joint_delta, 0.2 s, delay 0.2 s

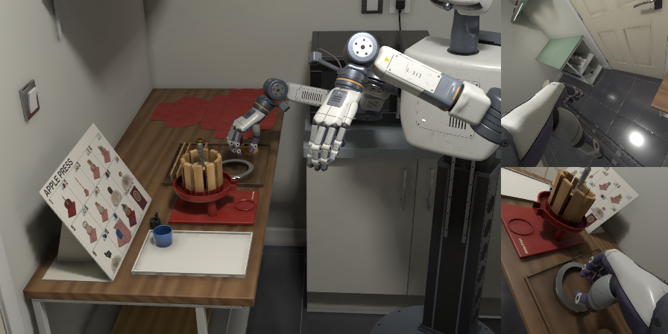R joints -48 22 75 114 69 -65 -17, 176 -636 91, 12 -3 -99, 88 -46 12, 28, tips 15 26 124, 21 69 125, 4 70 125, -13 71 122, -27 73 109. L joints 102 1 -69 68 59 -98 61, 621 -71 417, 0 0 -100, -100 0 0, 96, tips 15 12 123, 21 -106 124, 4 -106 125, -13 -107 122, -28 -104 102. Torso joints 720. Base. Camera 1753 583 1059, -71 -54 -46, -59 81 -4

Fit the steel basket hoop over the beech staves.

R502447494492480542459504t500497500i500502500m500500500r500500500l500500500 B500500500
